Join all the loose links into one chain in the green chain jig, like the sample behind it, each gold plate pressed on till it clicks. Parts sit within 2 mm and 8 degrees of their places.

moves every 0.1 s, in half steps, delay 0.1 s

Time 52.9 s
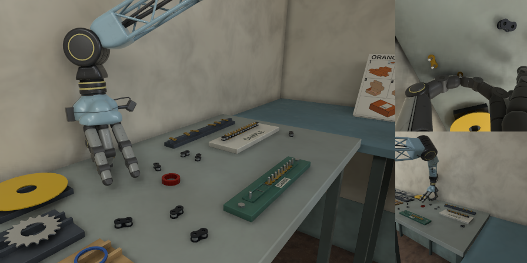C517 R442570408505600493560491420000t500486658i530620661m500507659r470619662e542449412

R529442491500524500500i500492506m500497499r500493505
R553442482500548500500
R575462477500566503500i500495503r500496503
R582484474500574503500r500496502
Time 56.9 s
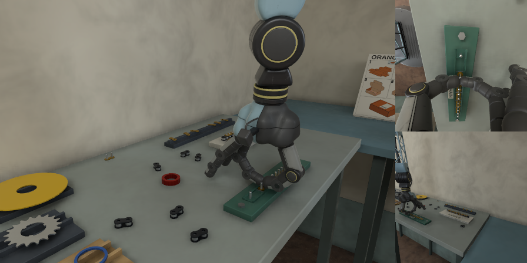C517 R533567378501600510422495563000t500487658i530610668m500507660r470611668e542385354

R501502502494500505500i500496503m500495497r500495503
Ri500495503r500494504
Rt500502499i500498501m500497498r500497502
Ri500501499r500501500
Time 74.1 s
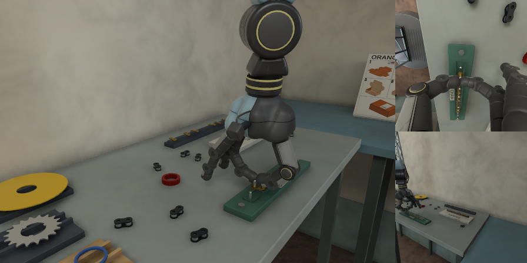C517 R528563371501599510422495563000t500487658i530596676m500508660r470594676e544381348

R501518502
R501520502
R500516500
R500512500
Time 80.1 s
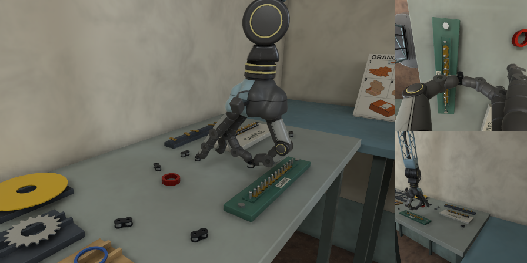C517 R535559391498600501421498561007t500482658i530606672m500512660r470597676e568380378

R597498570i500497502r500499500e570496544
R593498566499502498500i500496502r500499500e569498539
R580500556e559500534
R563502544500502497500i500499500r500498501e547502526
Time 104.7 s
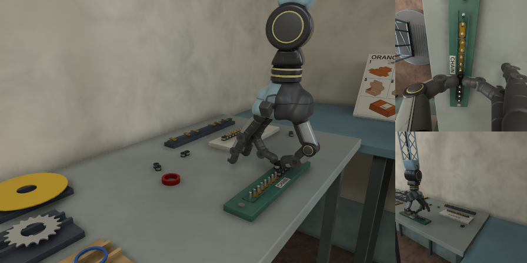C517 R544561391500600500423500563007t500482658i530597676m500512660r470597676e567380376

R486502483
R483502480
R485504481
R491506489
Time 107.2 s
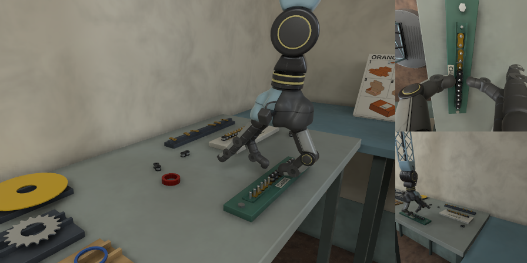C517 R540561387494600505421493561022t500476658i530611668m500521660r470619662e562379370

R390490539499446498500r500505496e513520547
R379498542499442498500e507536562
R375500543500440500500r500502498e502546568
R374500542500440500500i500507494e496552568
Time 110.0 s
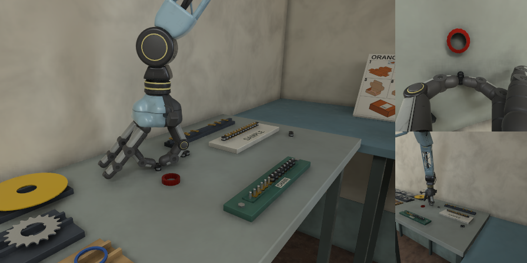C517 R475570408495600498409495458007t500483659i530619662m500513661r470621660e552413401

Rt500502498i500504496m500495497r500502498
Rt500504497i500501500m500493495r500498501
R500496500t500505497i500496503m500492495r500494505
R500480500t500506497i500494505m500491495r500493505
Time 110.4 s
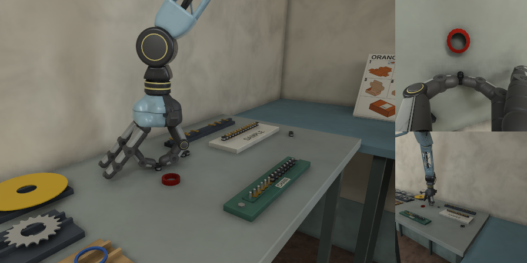C517 R475570408495600498409495458007t500482659i530618663m500512661r470617663e552413401

R506460498500504500500i500492506r500494504
R531446487500516500500i500492505r500495503
R562444475499530498500i500494504r500493505e539428468
R594464464500546497500i500494503r500492505e537424457
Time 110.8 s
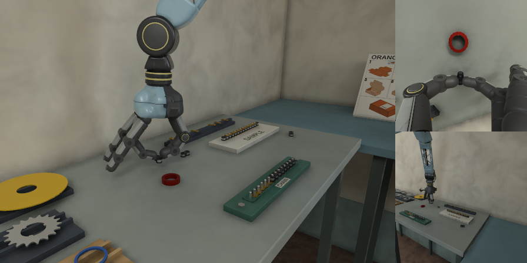C517 R479562407495600499406495465007t500482659i530609669m500512660r470610669e557403397

R613486458500558497500i500493504r500494504e525428446
R622500453499562496500r500499500
R622500453499562496500i500493503r500499500
R624500452499562496500
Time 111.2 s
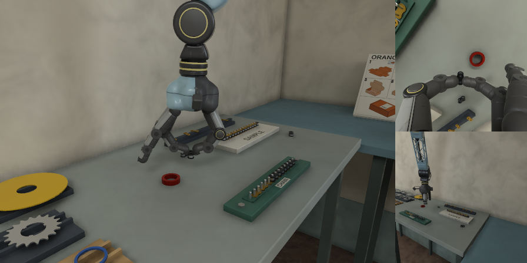C517 R502559398496600501400496505007t500482659i530602673m500512660r470604672e562388385

R620500453497560497500i500496502r500496502
R612500457497556497500i500496502r500495502
R603500462499552496500
R585500468498544494500r500496502
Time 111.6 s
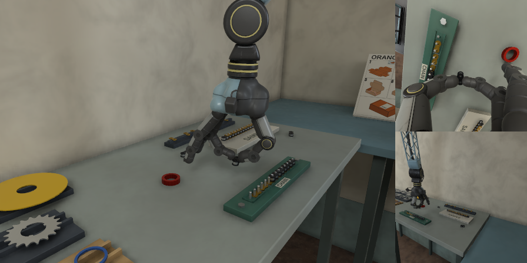C517 R527559389498600501411498546007t500482659i530596676m500512660r470599674e564380374

R566502474497534497500r500496502
R543508486499520498500
R521514493499508498500
R505512496
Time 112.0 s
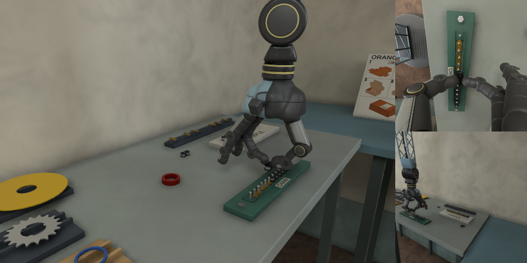C517 R539560385499600500423499564007t500482659i530595676m500512660r470595676e564379372

R500506500
hold
hold
R492502494500502500500
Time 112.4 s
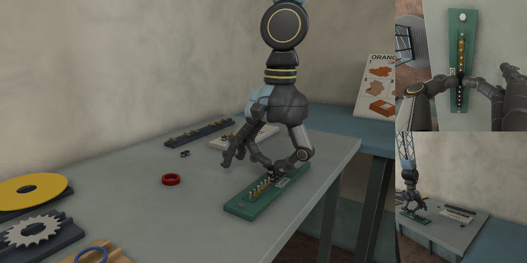C517 R539561384500600500423500564007t500482659i530595676m500512660r470595676e563380373

R487502485500506500500
R483504480
R485504481500504500500
R491506489
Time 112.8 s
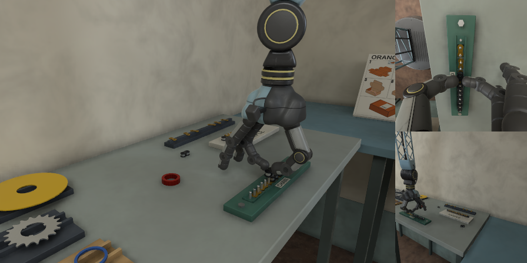C517 R537562381500600500425500566007t500482659i530595676m500512660r470595676e559380370

hold
R500506500
R501506502
R501508502
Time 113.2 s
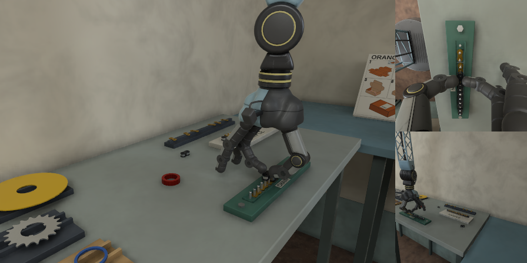C517 R536563381500600500425500567007t500482659i530595676m500512660r470595676e558381370

R500508500
hold
hold
hold
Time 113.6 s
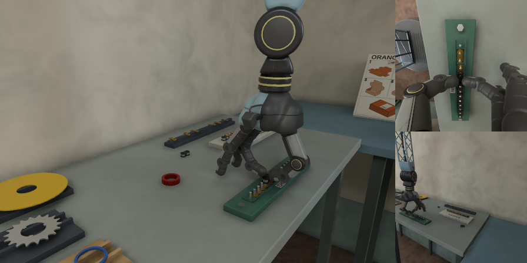C517 R536564381500600500425500567007t500482659i530595676m500512660r470595676e557382370

R502508499505496506500t500505497m500494496
R502516499510492510500t500502499m500498499
R503514497509494508500t500499500m500501500
hold
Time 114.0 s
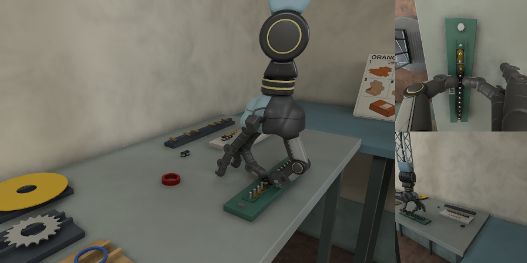C517 R536566381495600504423494564007t500482659i530595676m500512660r470595676e552383366

Rt500498500m500501500
Rt500497500i500509496m500504500r500508496
R499498498t500495500i500517491m500507500r500517491
R500494500t500494499i500520488m500508499r500523486
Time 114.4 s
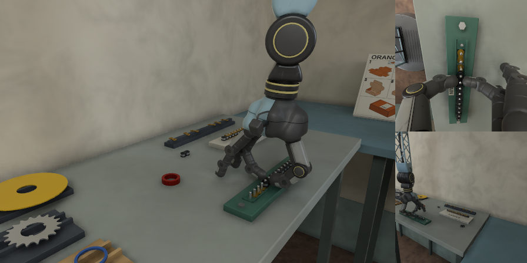C517 R536567381495600505423493564011t500480659i530599675m500515660r470598675e551383366

R500478500t500496499i500519487m500506500r500519487
R495462507i500513490
R471462531500494500500i500509492r500508493
R447476562499490498500
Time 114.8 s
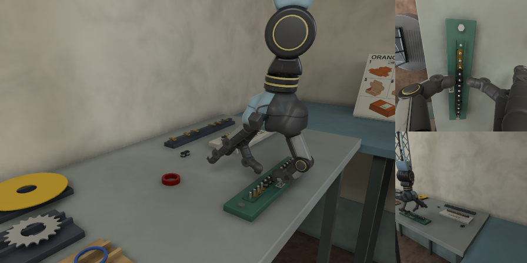C517 R535561381495600505423493563022t500476658i530620661m500521660r470620661e558379366

R425490585499486498500t500497500i500503497m500503500r500504497
R417496594497484500500i500502498
R414498597498484501500t500498500r500501499
R415500598500484500500e513544572
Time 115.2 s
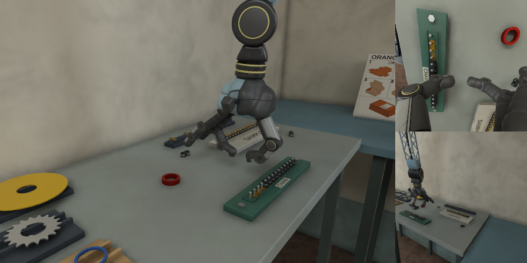C517 R520559398495600503417494555026t500474657i530624657m500524660r470625657e563384380

R414500594500482500500i500501500
R416500593501484502500
R423500589501486502500
R430502579501486502500
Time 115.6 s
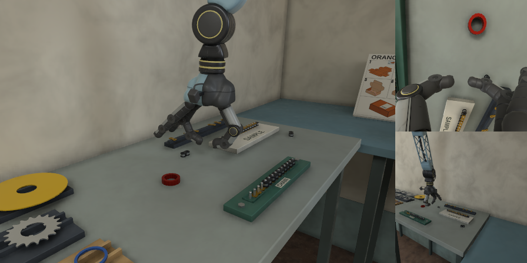C517 R502559418496600502411495545028t500474657i530626656m500524660r470624657e563395393

R444506561501488502500
R460512546501492502500
R478518523
R491520508
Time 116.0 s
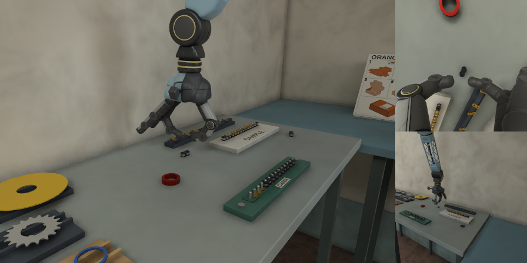C517 R491561430496600502408495538028t500474658i530625657m500524660r470625657e561403399

R498514501
hold
hold
hold
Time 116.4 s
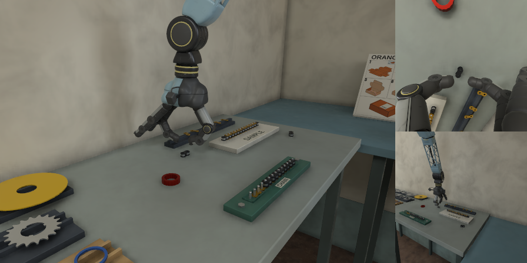C517 R491563430495600502408495538028t500474658i530625657m500524660r470625657e560404399

R502508499500498500500
R502518499500496500500
R502526499
R500528500t500502501m500498500
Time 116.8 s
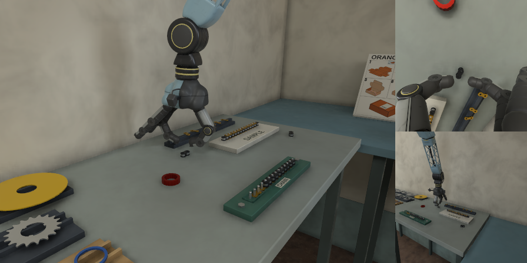C517 R491566430495600502407495537028t500474658i530625657m500524660r470625657e559406400

R500524500t500505501m500495500
R500518500t500505500m500495500
R502510499t500505500m500495500
Rm500495500
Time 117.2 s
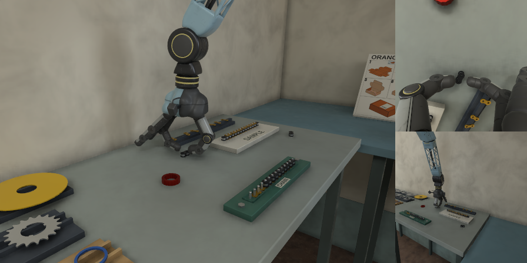C517 R491570430495600502407495537020t500477658i530625657m500520660r470625657e557408401

Rt500503500m500495500
Rt500503500m500495500
Rt500504500m500495500
Rt500504500m500495500
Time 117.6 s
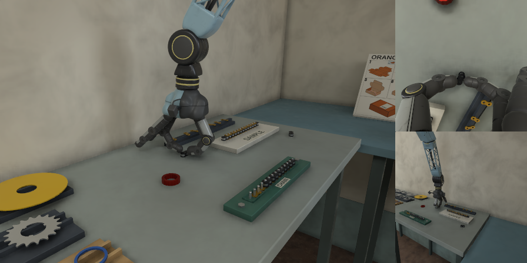C517 R491571430495600502407495537011t500480659i530625657m500515660r470625657e557408401

Rt500505499m500495499
Rt500502499m500498499
Rt500501498i500499501m500496498r500499501
Rt500503497i500496503m500493496r500494505
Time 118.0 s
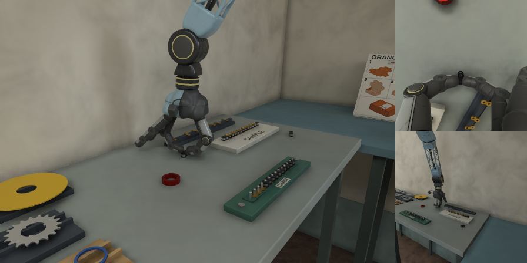C517 R491570430495600502407495537007t500483659i530625657m500513661r470624657e557408401

Rt500504497i500492507m500491495r500493506
Ri500492507m500492495r500492506
R500496500t500506497i500492506m500491495r500492506
R502480499i500492506r500492506
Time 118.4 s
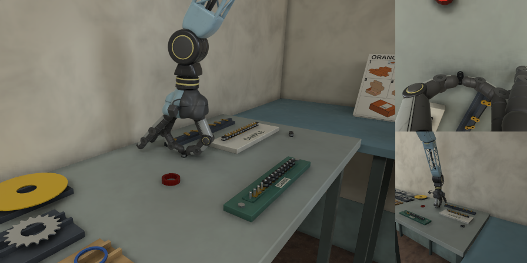C517 R491571430495600502407495537007t500482658i530619662m500512660r470618662e557408401

R505460493i500492506r500492505
R521446472499504498500i500492505r500492505
R542444447499508498500r500492505
R563464422499512498500i500497502r500492505
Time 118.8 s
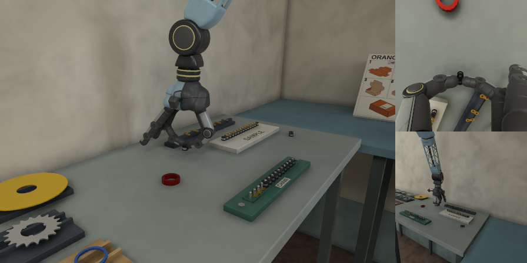C517 R494562426495600502408495538006t500482659i530607670m500512660r470607669e561399396

R577486408497516497500i500496502r500492505e513442450
R582500401496518495500i500495503r500492504e506452451
R582500401499518496500i500497501r500494503e502454446
R582500398499516496500i500497501e498458442
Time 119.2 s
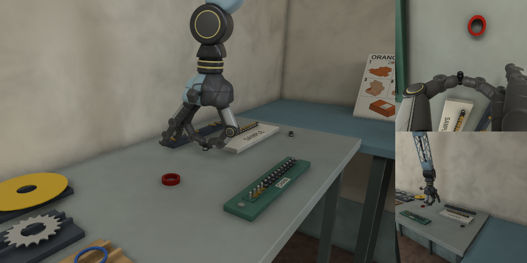C517 R510559408497600502413496548006t500482659i530602673m500512660r470598675e563387384

R581500400497516497500e496462441
R574502408496516495500i500495502r500498501
R567500418496514495500i500495502
R555500431497510497500
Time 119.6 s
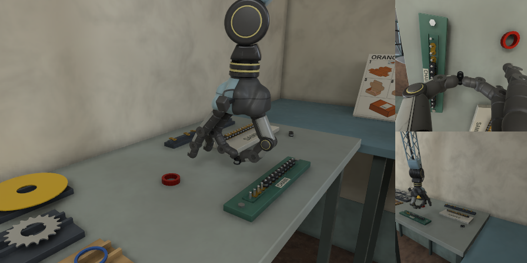C517 R526559388499600501419498558006t500482659i530599675m500512660r470595676e562380372

R545502447499508498500
R527508467499506498500
R513516484
hold
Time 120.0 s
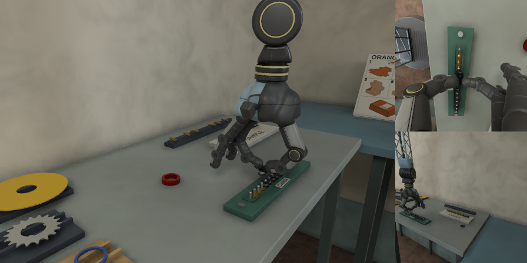C517 R534560379499600501422499563006t500482659i530596676m500512660r470595676e559379368

R500506500
hold
hold
R492500491500496500500
